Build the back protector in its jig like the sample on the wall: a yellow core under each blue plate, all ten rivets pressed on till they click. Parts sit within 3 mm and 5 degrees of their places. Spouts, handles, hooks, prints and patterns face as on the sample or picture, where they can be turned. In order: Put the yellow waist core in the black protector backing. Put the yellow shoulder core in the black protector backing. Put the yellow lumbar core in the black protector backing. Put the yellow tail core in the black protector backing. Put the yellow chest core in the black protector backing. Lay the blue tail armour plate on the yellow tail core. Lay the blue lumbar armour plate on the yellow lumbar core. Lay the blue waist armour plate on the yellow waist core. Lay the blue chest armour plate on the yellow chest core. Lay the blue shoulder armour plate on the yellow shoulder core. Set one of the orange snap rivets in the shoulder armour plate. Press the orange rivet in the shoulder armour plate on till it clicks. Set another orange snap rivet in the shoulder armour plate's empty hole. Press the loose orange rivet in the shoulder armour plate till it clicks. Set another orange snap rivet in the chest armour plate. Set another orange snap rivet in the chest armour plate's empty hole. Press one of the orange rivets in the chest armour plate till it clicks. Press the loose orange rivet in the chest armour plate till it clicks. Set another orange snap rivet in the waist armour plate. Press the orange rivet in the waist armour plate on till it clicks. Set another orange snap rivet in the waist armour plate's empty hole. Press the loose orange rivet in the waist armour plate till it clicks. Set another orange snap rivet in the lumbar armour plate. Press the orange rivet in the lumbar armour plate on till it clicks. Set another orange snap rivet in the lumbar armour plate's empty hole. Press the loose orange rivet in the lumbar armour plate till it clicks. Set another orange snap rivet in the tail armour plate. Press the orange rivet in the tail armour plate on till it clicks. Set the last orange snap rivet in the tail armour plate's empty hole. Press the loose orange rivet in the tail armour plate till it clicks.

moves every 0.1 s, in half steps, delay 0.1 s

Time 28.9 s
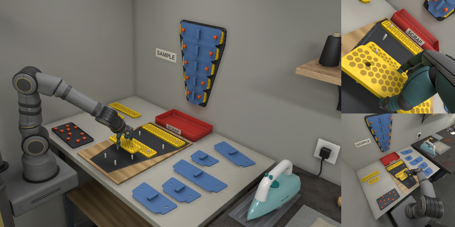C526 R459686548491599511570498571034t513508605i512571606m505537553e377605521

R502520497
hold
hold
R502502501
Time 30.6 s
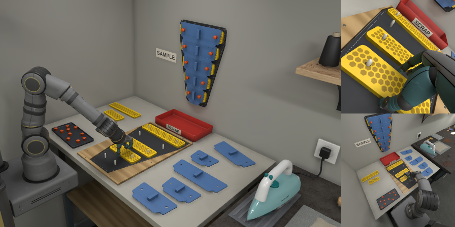C526 R459697548491599511571498571034t513508605i512571606m505537553e383606523

hold
Rt500507500i500493500
Rt499500500i500500501
Rt500499500i500501500
R500500500t500498500i500501500
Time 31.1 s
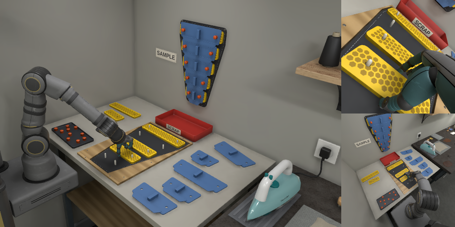C526 R459697548491599511571499571036t513507605i512573606m505537553e383606523

R500498500t500498500i500502500
R500492500t500497500i500502500
R501472503t500492500i500506500m500499503
R498452511t500493500m500500505
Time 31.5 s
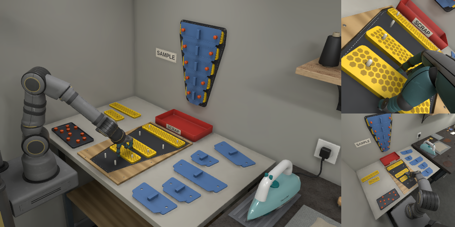C526 R459697548491599511571499571039t513504605i512575606m505537553e383606523

R488444547502500501500t500496500m500500505
R474452590503502502500m500500505
R464468630504502505500m500500504
R458484652504502505500m500500504
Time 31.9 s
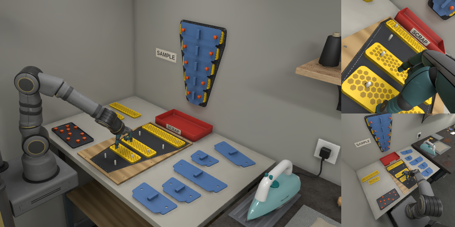C526 R456689556490599512571498571047t513499605i512580606m505537559e377605522

R455496660504502505500m500500502
R453500663507504504500
R453500663507504504500
R453500663507504504500
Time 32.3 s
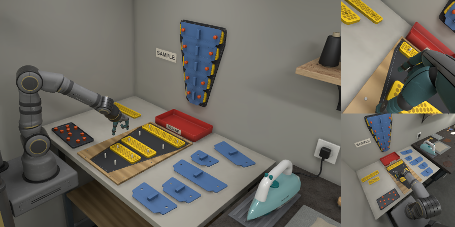C526 R449688582488598514572499569047t513499605i512580606m505537562e376605524

R453500663506504506500
R452500665506504506500
R452498665507504504500
R452500665507504504500
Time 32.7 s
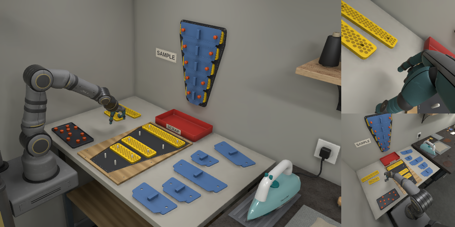C526 R441688609485597517574499568047t513499605i512580606m505537562e381606531

R454506662507504504500
R458516652
R467532620505502503500
R478542583
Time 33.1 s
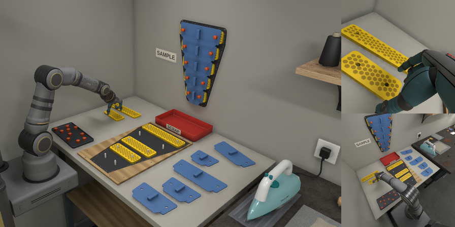C526 R434689636484597520575499567047t513499605i512580606m505537562e386610545

R491536541
R498520515502502501500
hold
hold
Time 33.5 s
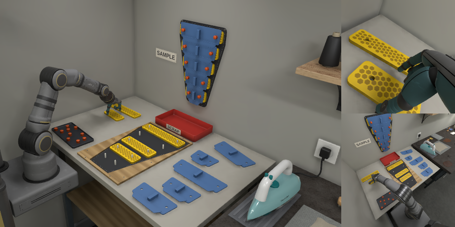C526 R431694644483596521575498566047t513499605i512580606m505537562e388614554

hold
R504518498t500502500
R502532497t500504500i500497500
R502536497t500504500
R501524498t500504500
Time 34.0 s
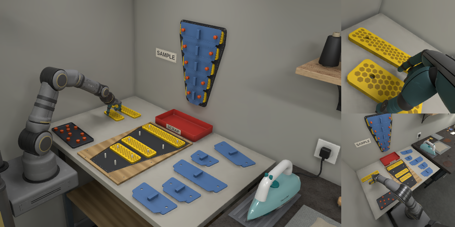C526 R431696644483596521575499566045t513501605i512579606m505537562e388615554

Rt500504500i500498499
Rt500504500
Rt499504500i500497500
Rt499505500i500495500
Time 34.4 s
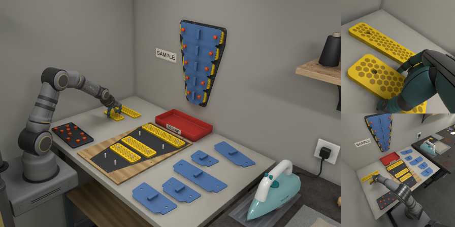C526 R431699644483596521575499566040t513503604i512575605m505537562e389616555

R502502501i500495500
R502496501i500496500
R503478499i500495500
R502456492t500502500i501497500
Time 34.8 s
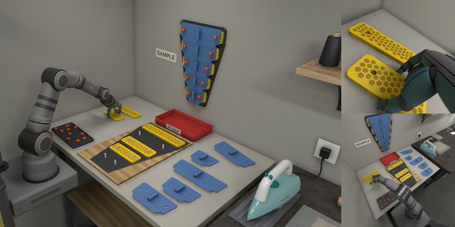C526 R431699644483596521575499566037t513505604i512571605m505537562e389616555

R506434459t501507500i501492499m500500499
R511426423500498500500t501512500i501487499m500500497
R516440381t501514500i501486499
R520462354500496500500t501516499i501485498m500500497
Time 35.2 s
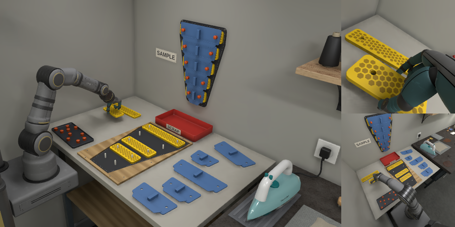C526 R432689636483596522575498566035t513505604i513569605m505537560e387612548

R522482338500496500500m500500497
R524494332i501486498
R522498331500496500500m500500497
R522500331
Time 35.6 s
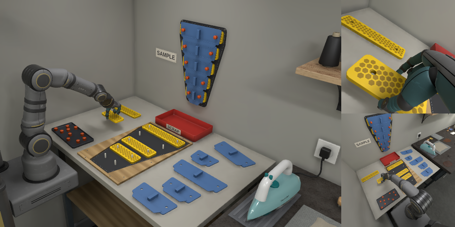C526 R436685611483596522574498567035t513506605i513569605m505537557e380606531

R522500331499496502500
R524502332499496502500m500500498e453502442
R524502332
R521502333499496502500
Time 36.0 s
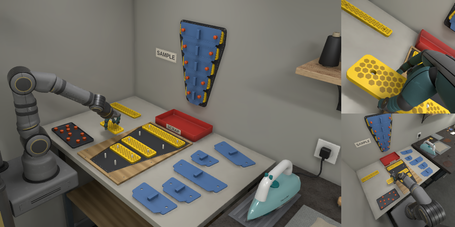C526 R439685583483596522573498569035t513506604i513569605m505537554e371605521

R522500331497496501500m500501499
R521500333497496501500
R523502334
R523506341499496502500
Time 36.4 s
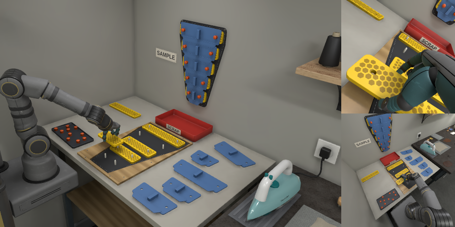C526 R442685555482596521571498570035t513506604i513569605m505538553e366606515

R518518369
R513528405
R509526447
R506516475498500499500
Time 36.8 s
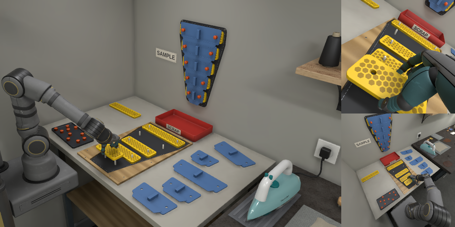C526 R444688535481596521570498571035t513506604i513569605m505538553e370605516

hold
hold
hold
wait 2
R501500503
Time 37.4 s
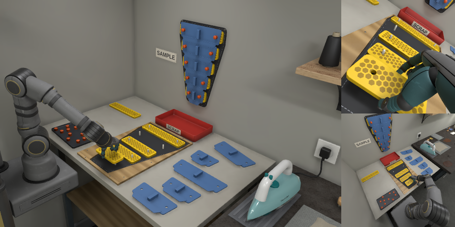C526 R445689533482596521570498571035t513506604i513569605m505538553e372605516

R502500504
hold
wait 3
R502506501499500502500
R502514501
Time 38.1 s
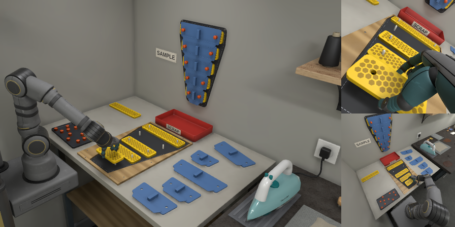C526 R445689533482596521570498571035t513506604i513569605m505538553e372605516

R503522502
R502526501499502502500
R502528501
R500530500
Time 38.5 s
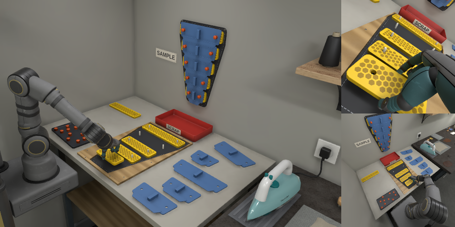C526 R445692533481596520570499571035t513506604i513569605m505538553e374605517

R502526501
R502522501
hold
hold
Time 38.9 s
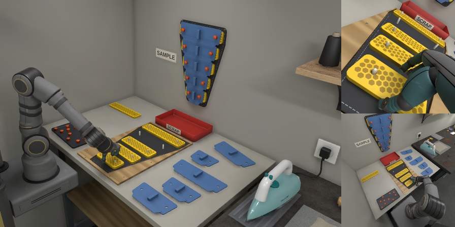C526 R445697533481596520571499571035t513506604i513569605m505538553e378605519

R500502500
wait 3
Rt500507500i501493500
Rt499500500i500499500
R499500502t500499500i500501500
Rt500498500i500501500
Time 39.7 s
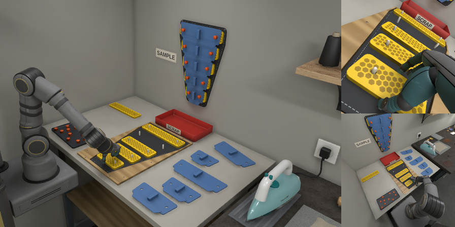C526 R445697533481596520571500571037t514505604i513570605m505538553e378605519

R500498500t500498500i500502500
R502492501t500497500i500502500
R502472501t500492500i500509500m500499503
R501452510t499495500i500508500m500500505
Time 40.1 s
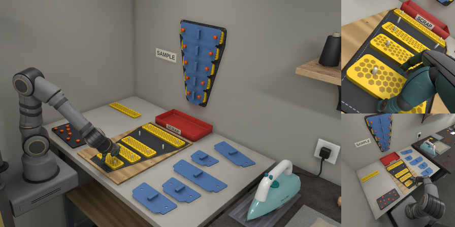C526 R445697533481596520571500571041t514502604i513573605m505538553e378605519

R501444549498498496500t499498500m500500505
R499450595496498495500m500500505
R499468637494498494500t500501500m500499504
R497484659492498493500t500501500m500499503
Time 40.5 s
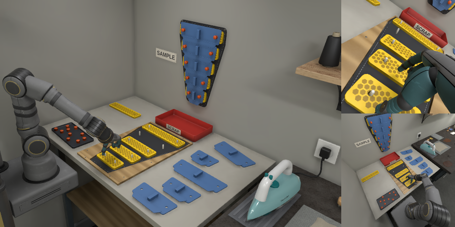C526 R445689542482597518570500571048t513498604i513580605m505537559e370605516

R497496668493498491500m500500502
R496500673493500491500
R496500673495500492500m500500501
R495500675495500492500
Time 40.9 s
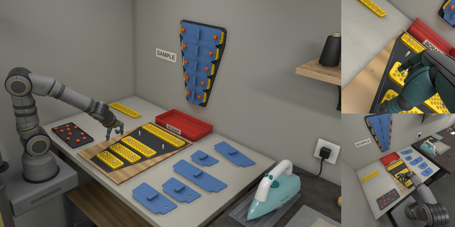C526 R445687569486598513570500572047t513499604i513580605m505537562e370605517

R495500675495498492500
R495500675493498491500
R495500675493498491500
R495500675496498491500
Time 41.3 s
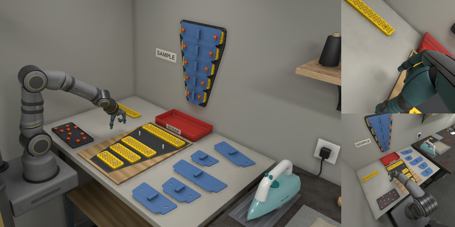C526 R445687597490599509569500572047t513499604i513580605m505537562e378605527

R497500676496498491500
R498502674496500491500
R498502674493500491500
R497504671493500491500
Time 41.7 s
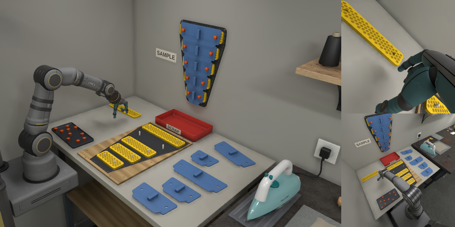C526 R444687626494600506568499573047t513499604i513580605m505537562e387609542

R499510669493498491500
R497518659495498490500
R499534626
R500546586497500493500
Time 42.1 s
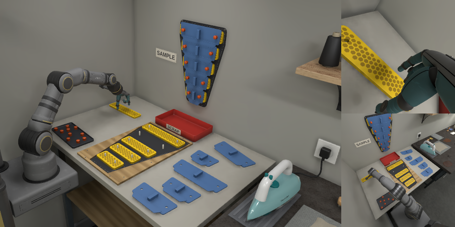C526 R444689654499600502568499573047t513499604i513580605m505537562e391622563

R502540543
R503524518
hold
hold
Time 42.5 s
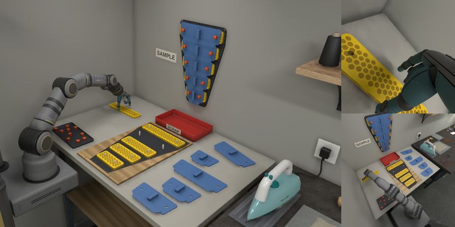C526 R444694662501600501568499573047t513499604i513580605m505537562e392632572

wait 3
R501498498
R502498497
hold
R502498497
R501498498
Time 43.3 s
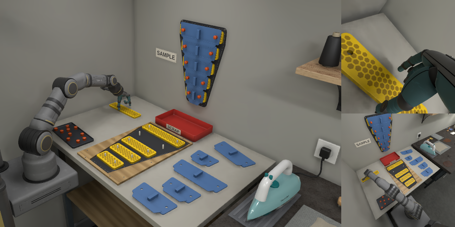C526 R444694662501600501568499573047t513499604i513580605m505537562e392632572

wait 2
R501516498t500505500i500495500
R501530498
R501532498t500505500i500495500
R500522500t500504500i500495500
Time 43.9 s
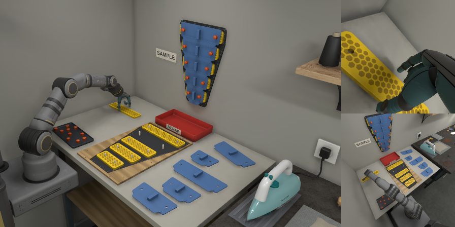C526 R444696661501600501568499573042t513502605i513576605m505537562e392632572

Rt500504500i500495500
Rt500504500i500495500
Ri500499500
R503502499i500495500
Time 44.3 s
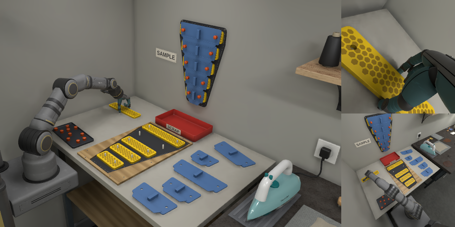C526 R444699662501600501568499573036t513505604i513571605m505537562e392633573

R503500499t501509500i501490500m500500497
R503494499t501514500i501486499
R501476498
R505456491t501516499i501487499m500500497
R519434465
R536426433m500500497
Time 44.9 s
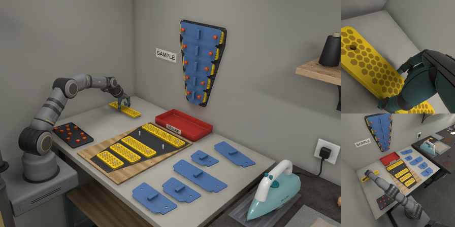C526 R444696661501600501568499573035t513506605i513569605m505537559e392632572

R554438395t500515499i501486498m500500497
R566460371500502500500
R572482357
R575494352m500500498
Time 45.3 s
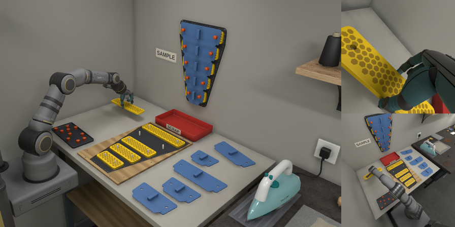C526 R451686647501600501568498573034t513507605i513570605m505537555e393622562

R575498352
R575498352499502502500
R575498352m500501499
R575498352
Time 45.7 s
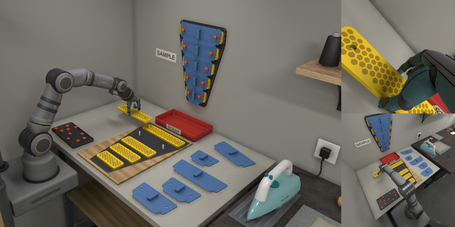C526 R463685623501600501569498573034t513507605i513570605m505537554e395614548

R575500352500502500500
R575500352
R575502356
R571504363498502499500
